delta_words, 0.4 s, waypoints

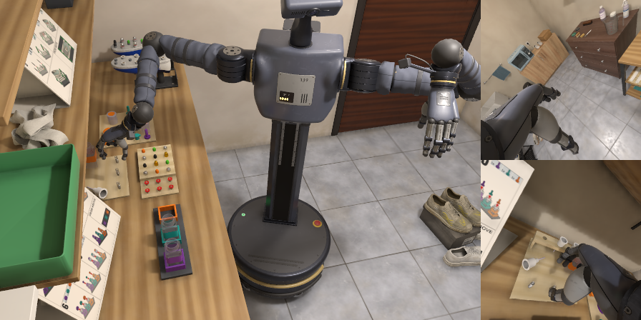R -453 1031 1139, -12 99 -6, -99 -12 4, 54, tips 15 12 124, 24 81 126, 6 82 126, -10 40 66, -21 39 60. L 498 712 866, 0 100 0, 15 0 99, 96, tips 15 12 123, 21 -106 124, 4 -106 125, -13 -107 122, -28 -104 102. Base. Camera 1184, 1 68 74, 100 -1 0

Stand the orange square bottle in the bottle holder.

R left 121 down 4 away 98 tipnear 6 cw 3 tipright 3t500500500i500500500m500500500r500500500l500500500 L right 0 B500500500
